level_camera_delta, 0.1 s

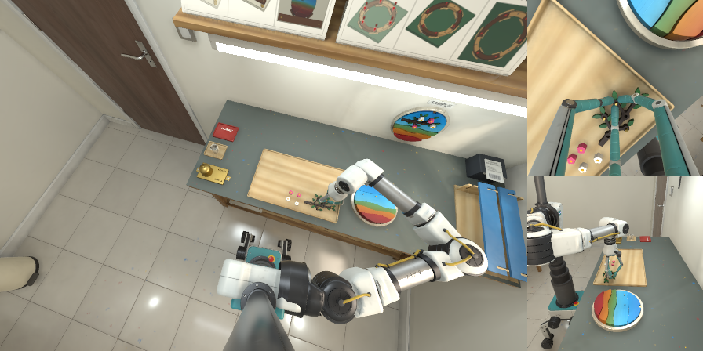R 309 928 227, 0 100 0, -13 0 -99, 9, tips 0 -9 199, 11 6 199, -9 5 199. Base. Camera 945, -1 93 36, 100 1 0

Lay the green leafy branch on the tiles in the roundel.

R500500500500500500497t500514495i479488491m520489491 B500500500
